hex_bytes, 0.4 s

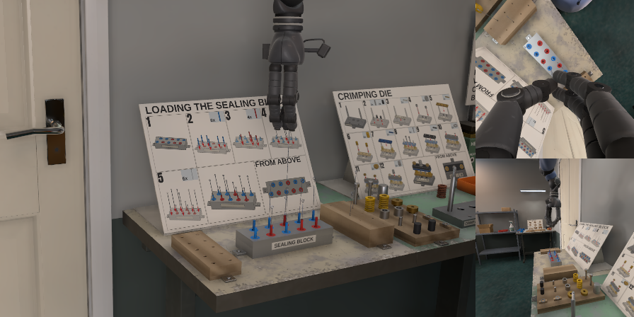R 107 285 1359, 2 99 -10, -28 -9 -96, 0, tips 0 -7 176, 15 6 178, -15 6 177. Base. Camera 559, 1 26 96, 100 -3 0

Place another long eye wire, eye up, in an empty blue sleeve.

5FDACAA2C800800800FFF800800800800800800800800800800800800
